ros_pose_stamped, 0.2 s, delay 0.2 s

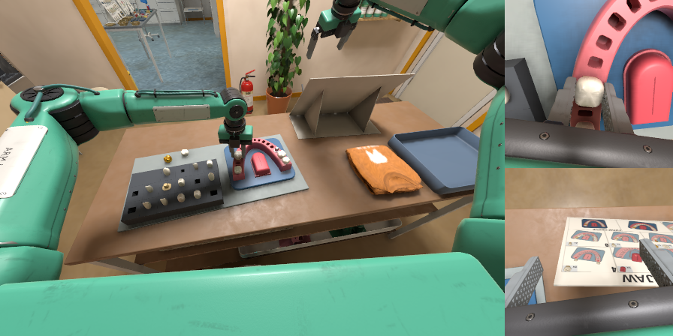R 821 -308 341, 42 -4 -91, 23 -96 15, 110. L 575 21 79, 0 -1 -100, -13 -99 1, 29. Base. Camera 132 -5 549, 62 -4 -78, -6 -100 0
right_pose: {position: {x: 0.8205, y: -0.3081, z: 0.3413}, orientation: {x: 0.968, y: 0.127, z: 0.212, w: 0.049}}
right_gripper: {position: 0.1100}
left_pose: {position: {x: 0.5749, y: 0.0215, z: 0.0793}, orientation: {x: 0.998, y: -0.066, z: 0.002, w: 0.004}}
left_gripper: {position: 0.0292}
base: {forward: 0.0000, left: 0.0000, turn_left: 0.000}

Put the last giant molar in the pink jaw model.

right_pose: {position: {x: 0.8207, y: -0.3081, z: 0.3412}, orientation: {x: 0.968, y: 0.128, z: 0.212, w: 0.050}}
left_pose: {position: {x: 0.5758, y: 0.0213, z: 0.0731}, orientation: {x: 0.998, y: -0.066, z: 0.003, w: 0.005}}
left_gripper: {position: 0.0000}
